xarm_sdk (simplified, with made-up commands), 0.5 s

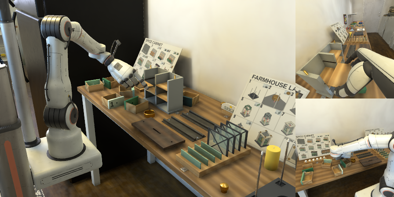R 551 169 136, 65 0 -76, -2 -100 -1, 71, tips 23 4 177, 21 128 179, 9 64 89, -14 61 79, -31 59 72. Base. Camera -219 -1158 694, 48 78 -39, 85 -53 -2
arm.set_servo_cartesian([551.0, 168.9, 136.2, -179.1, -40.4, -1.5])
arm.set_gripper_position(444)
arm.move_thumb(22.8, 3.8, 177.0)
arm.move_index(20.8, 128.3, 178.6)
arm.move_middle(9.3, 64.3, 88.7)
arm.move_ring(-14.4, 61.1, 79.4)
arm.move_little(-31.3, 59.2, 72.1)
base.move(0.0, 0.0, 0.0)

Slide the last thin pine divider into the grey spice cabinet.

arm.set_servo_cartesian([556.2, 170.8, 140.0, -176.8, -41.8, -5.8])
arm.set_gripper_position(350)
arm.move_thumb(21.8, 21.8, 177.0)
arm.move_index(22.2, 110.5, 178.7)
arm.move_middle(9.3, 64.4, 88.6)
arm.move_ring(-14.6, 61.5, 79.1)
arm.move_little(-30.2, 59.1, 72.5)
base.move(-0.2, 0.0, 0.0)
